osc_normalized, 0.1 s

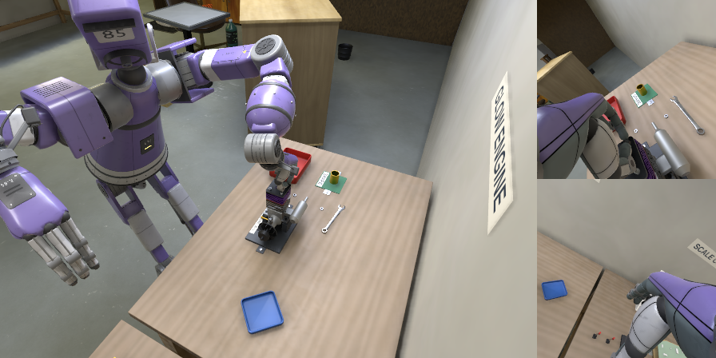R 447 -381 385, 0 0 -100, 100 0 0, 96, tips 15 -12 123, 21 106 124, 4 106 125, -13 107 122. L 502 130 158, 1 -1 -100, 17 -99 1, 1, tips 17 -35 105, 19 -57 108, 7 -45 63, -10 -43 56. Base. Camera 876 -425 796, -46 58 -68, 79 61 -1

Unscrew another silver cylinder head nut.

[0.000, 0.000, 0.000, 0.000, 0.000, 0.000, -1.00, 0.000, 0.000, 0.000, 0.000, 0.000, 0.000, 0.000, 0.000, 0.000, 0.000, 0.000, 0.000, 0.001, 0.005, 0.002, 0.000, -0.002, -0.173, 0.92, -0.001, 0.012, -0.001, -0.005, -0.011, 0.000, 0.000, 0.000, 0.000, 0.000, 0.000, 0.000, 0.000, 0.000, 0.000]
